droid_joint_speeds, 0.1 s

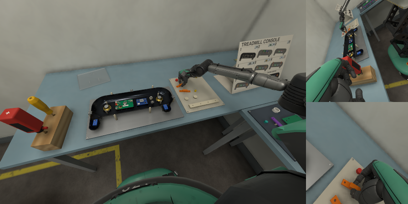R joints 71 60 -85 79 68 -35 19, 597 -355 16, 1 -1 -100, 99 15 1, 0, tips 15 35 124, 16 56 125, 7 43 71, -10 40 64, -21 39 57. L joints 43 108 -45 98 141 -78 -87, 342 460 223, -1 0 -100, -26 97 0, 16, tips 17 -25 107, 17 -68 108, 6 -43 74, -10 -41 66, -21 -39 59. Torso joints 274. Base. Head -15 47. Camera 117 -20 515, 59 -18 -79, -25 -97 2

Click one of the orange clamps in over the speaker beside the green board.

[0.00, 0.00, 0.01, 0.00, 0.01, -0.01, -0.01, 1.00, 0.000, 0.000, 0.000, 0.000, 0.000, 0.000, 0.000, 0.000, -0.010, 0.000, 0.000, 0.000, -0.001, 0.010, -0.008, 0.00, 0.00, 0.00, 0.00, 0.00, 0.00, 0.00, 0.84, 0.000, 0.000, 0.000, 0.000, 0.000, 0.000, 0.000, 0.000, 0.000, 0.000, 0.000, 0.000, 0.000, 0.000, 0.000, 0.000, 0.000, 0.000, 0.00, 0.00, 0.00]
